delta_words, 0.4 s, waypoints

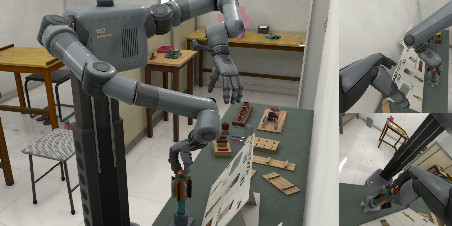R 30 663 1055, 0 100 -1, -64 1 77, 19, tips 17 29 123, 25 65 124, 6 65 124, -13 41 64. L 168 451 1206, -14 99 -8, -46 0 89, 96, tips 17 13 122, 29 -106 123, 6 -107 125, -18 -107 121. Base. Camera 885, -1 39 92, 100 1 0

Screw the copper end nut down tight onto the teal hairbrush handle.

R left 2 away 1 cw 36 close 15t502512497i499493498m500494498r500500495 L left 1 B500500500
